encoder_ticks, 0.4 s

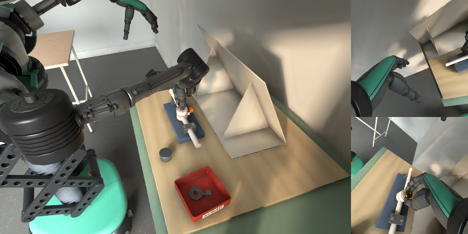R joints 114 69 -109 89 127 -66 -61, 518 -301 96, -1 -2 -100, 31 95 -2, 19, tips 15 32 123, 24 65 125, 6 67 125, -10 40 61, -21 40 55. L joints 114 18 -79 98 71 -97 77, 495 -41 261, 0 0 -100, -100 0 0, 96, tips 15 12 123, 21 -106 124, 4 -106 125, -13 -107 122, -28 -104 102. Torso joints 222. Camera 269 -786 533, 31 67 -67, 89 -46 -5
3348,2828,806,3062,3489,1302,1357,19,15,32,123,24,65,125,6,67,125,-10,40,61,-21,40,55,3351,2258,1151,3167,2853,947,2922,96,15,12,123,21,-106,124,4,-106,125,-13,-107,122,-28,-104,102,222

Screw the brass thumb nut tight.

3410,2938,767,3302,3078,1470,2089,4,16,41,121,23,61,124,6,61,123,-9,41,57,-21,41,52,3351,2258,1150,3167,2853,947,2922,96,15,12,123,21,-106,124,4,-106,125,-13,-107,122,-28,-104,102,222
